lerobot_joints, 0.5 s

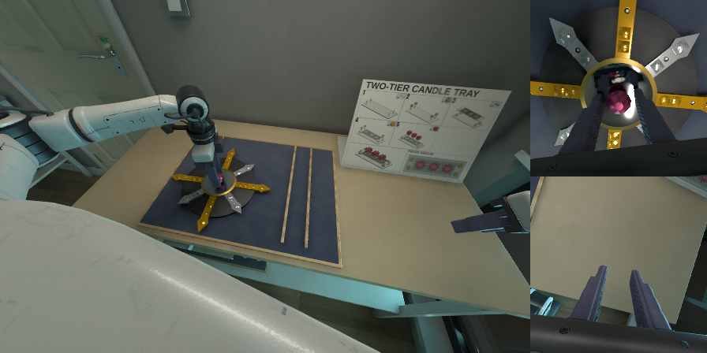R joints 87 68 -75 126 -101 92 34, 437 -291 177, 32 -4 -95, 36 -92 16, 35. L joints 65 65 -71 110 -101 90 161, 421 324 51, 0 0 -100, 88 47 1, 46. Torso joints 305. Base. Head 23 50. Camera 140 30 509, 58 25 -77, 39 -92 0
{"right_j1.pos": 86.5, "right_j2.pos": 68.0, "right_j3.pos": -74.8, "right_j4.pos": 126.1, "right_j5.pos": -100.9, "right_j6.pos": 92.5, "right_j7.pos": 33.8, "right_grip.pos": 27, "left_j1.pos": 65.5, "left_j2.pos": 65.0, "left_j3.pos": -71.2, "left_j4.pos": 109.9, "left_j5.pos": -101.0, "left_j6.pos": 89.9, "left_j7.pos": 161.0, "left_grip.pos": 36, "t1.pos": 304.7, "forward.pos": 0.0, "left.pos": 0.0, "turn_left.pos": 0.0, "pan.pos": 23.2, "tilt.pos": 50.5}

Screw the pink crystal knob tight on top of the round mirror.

{"right_j1.pos": 86.5, "right_j2.pos": 67.9, "right_j3.pos": -74.9, "right_j4.pos": 126.0, "right_j5.pos": -100.9, "right_j6.pos": 92.5, "right_j7.pos": 33.8, "right_grip.pos": 27, "left_j1.pos": 65.5, "left_j2.pos": 64.8, "left_j3.pos": -71.1, "left_j4.pos": 109.3, "left_j5.pos": -100.6, "left_j6.pos": 90.2, "left_j7.pos": 160.6, "left_grip.pos": 16, "t1.pos": 304.7, "forward.pos": 0.0, "left.pos": 0.0, "turn_left.pos": 0.0, "pan.pos": 23.1, "tilt.pos": 50.5}
